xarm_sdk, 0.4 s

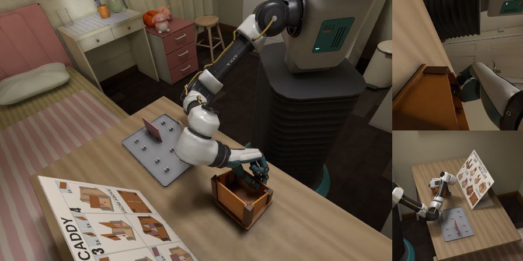R 464 -263 69, 45 47 -76, -67 74 6, 1, tips 14 37 124, 24 52 126, 6 53 126, -10 41 61, -21 39 56. Base. Camera 779 -364 601, -70 -10 -71, -3 99 -11
arm.set_servo_cartesian([464.5, -263.0, 68.7, 175.8, 40.5, -140.3])
arm.set_gripper_position(11)
arm.move_thumb(14.3, 36.5, 124.4)
arm.move_index(23.9, 52.2, 125.9)
arm.move_middle(5.9, 53.4, 125.6)
arm.move_ring(-9.9, 40.9, 61.4)
arm.move_little(-21.0, 39.3, 56.0)
base.move(0.0, 0.0, 0.0)

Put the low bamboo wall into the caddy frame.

arm.set_servo_cartesian([464.7, -263.4, 57.2, 175.9, 40.5, -140.3])
arm.set_gripper_position(0)
arm.move_thumb(14.9, 39.5, 123.7)
arm.move_index(23.6, 50.8, 125.5)
arm.move_middle(6.6, 51.1, 124.1)
arm.move_ring(-10.0, 41.0, 61.1)
arm.move_little(-20.6, 39.3, 56.0)
base.move(0.1, -0.2, 0.0)
